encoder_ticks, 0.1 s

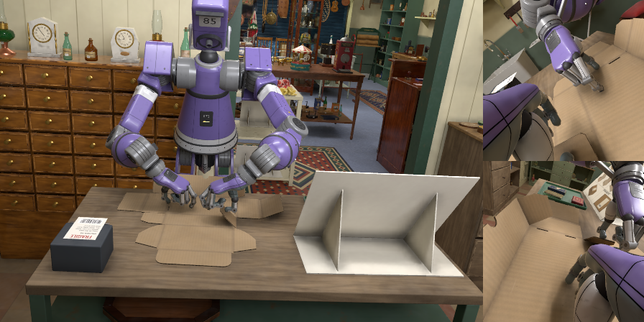R joints 58 22 -29 85 70 -88 -37, 476 -69 13, -26 9 -96, 31 95 0, 43, tips 16 7 119, 15 87 120, 6 43 74, -10 40 66. L joints 81 24 -56 63 95 -69 -65, 573 52 36, 1 -13 -99, -7 99 -13, 26, tips 16 -18 106, 16 -74 108, 6 -44 75, -10 -40 66. Torso joints 447. Base. Camera 1776 22 630, -94 7 -33, 5 100 7
2708,2298,1721,3018,2845,1050,1630,43,16,7,119,15,87,120,6,43,74,-10,40,66,2973,2325,1410,2760,3126,1267,1312,26,16,-18,106,16,-74,108,6,-44,75,-10,-40,66,447,0,0,2048

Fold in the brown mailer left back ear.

2703,2296,1718,3009,2841,1055,1624,41,13,9,119,15,88,120,6,43,74,-10,40,66,2974,2316,1406,2750,3118,1270,1312,25,17,-19,106,16,-75,108,7,-44,75,-9,-40,66,446,0,0,2048
